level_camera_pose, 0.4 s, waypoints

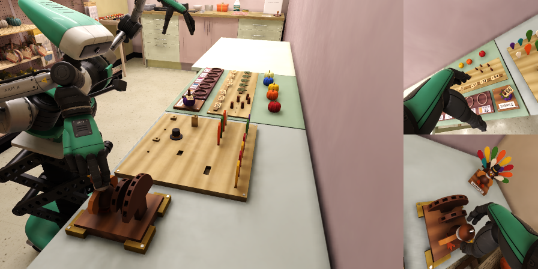R -230 385 460, -5 100 6, 46 8 -89, 49, tips 15 15 124, 24 79 125, 6 78 125, -10 40 65, -21 39 59. L -97 190 1151, 0 100 0, -100 0 -2, 96, tips 15 12 123, 21 -106 124, 4 -106 125, -13 -107 122, -28 -104 102. Base. Camera 502, 1 52 86, 100 -2 0
R442596365495600506546508411049t500500500i500500500m500500500r500500500l500500500 L476547538500600500400500498096t500500500i500500500m500500500r500500500l500500500 B500500500

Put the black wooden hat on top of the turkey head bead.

R443590366495600506552508415043t500506500i499498500m500498500 B500499500
